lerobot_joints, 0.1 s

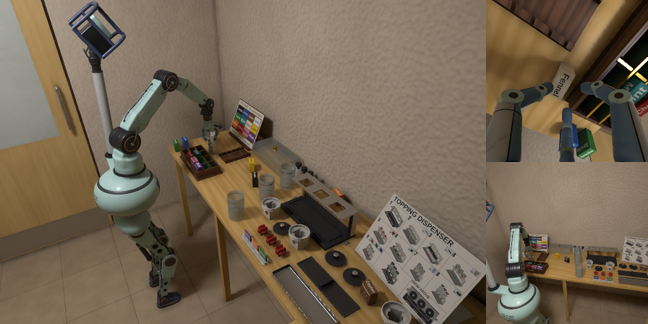R joints -22 43 88 -2 45 -159, 521 209 99, -1 0 -100, -100 -4 1, 49, tips 0 -33 147, 28 17 146, -28 16 146. Torso joints 318. Base. Camera -160 -1641 1130, 38 76 -53, 88 -47 -5
{"j1.pos": -21.6, "j2.pos": 43.4, "j3.pos": 88.2, "j4.pos": -2.1, "j5.pos": 44.7, "j6.pos": -159.3, "grip.pos": 35, "thumb_x.pos": 0.0, "thumb_y.pos": -32.8, "thumb_z.pos": 146.9, "index_x.pos": 28.3, "index_y.pos": 16.6, "index_z.pos": 146.3, "middle_x.pos": -27.7, "middle_y.pos": 16.2, "middle_z.pos": 146.3, "t1.pos": 318.0, "forward.pos": 0.0, "left.pos": 0.0, "turn_left.pos": 0.0}

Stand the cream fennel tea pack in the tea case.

{"j1.pos": -21.6, "j2.pos": 43.7, "j3.pos": 88.3, "j4.pos": -2.0, "j5.pos": 44.2, "j6.pos": -161.5, "grip.pos": 34, "thumb_x.pos": 0.0, "thumb_y.pos": -32.8, "thumb_z.pos": 146.9, "index_x.pos": 28.4, "index_y.pos": 16.6, "index_z.pos": 146.2, "middle_x.pos": -27.5, "middle_y.pos": 16.3, "middle_z.pos": 146.8, "t1.pos": 318.0, "forward.pos": -0.1, "left.pos": 0.0, "turn_left.pos": 0.0}
